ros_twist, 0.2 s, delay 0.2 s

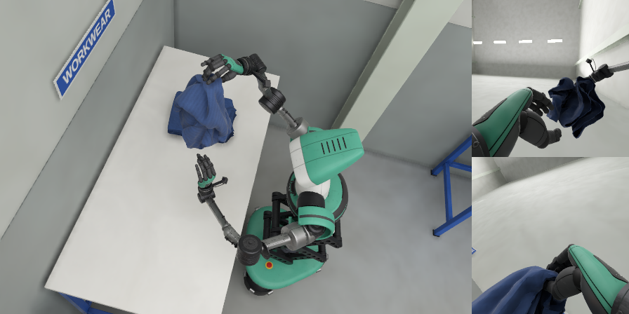R 558 -35 1622, 73 61 -31, 24 20 95, 6, tips 15 32 125, 20 53 126, 1 51 127, -13 49 123, -28 89 109. L 556 45 1258, 49 -55 67, 43 -51 -74, 40, tips 15 -20 125, 21 -74 126, 4 -75 126, -12 -75 122, -28 -77 110. Base. Camera 509 869 2623, -6 -53 -85, -99 -9 12

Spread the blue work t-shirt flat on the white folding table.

right_twist: {linear: {x: 0.000, y: 0.000, z: 0.000}, angular: {x: 0.00, y: 0.00, z: 0.00}}
right_gripper: {position: 0.000}
right_thumb: {thumb_x: 0.000, thumb_y: 0.000, thumb_z: 0.000}
right_index: {index_x: 0.000, index_y: 0.000, index_z: 0.000}
right_middle: {middle_x: 0.000, middle_y: 0.000, middle_z: 0.000}
right_ring: {ring_x: 0.000, ring_y: 0.000, ring_z: 0.000}
right_little: {little_x: 0.000, little_y: 0.000, little_z: 0.000}
left_twist: {linear: {x: 0.007, y: -0.005, z: 0.007}, angular: {x: -0.05, y: -0.02, z: 0.01}}
left_gripper: {position: 0.040}
left_thumb: {thumb_x: 0.000, thumb_y: 0.000, thumb_z: 0.000}
left_index: {index_x: 0.000, index_y: 0.000, index_z: 0.000}
left_middle: {middle_x: 0.000, middle_y: 0.000, middle_z: 0.000}
left_ring: {ring_x: 0.000, ring_y: 0.000, ring_z: 0.000}
left_little: {little_x: 0.000, little_y: 0.000, little_z: 0.000}
cmd_vel: {linear: {x: 0.000, y: 0.000}, angular: {z: 0.00}}
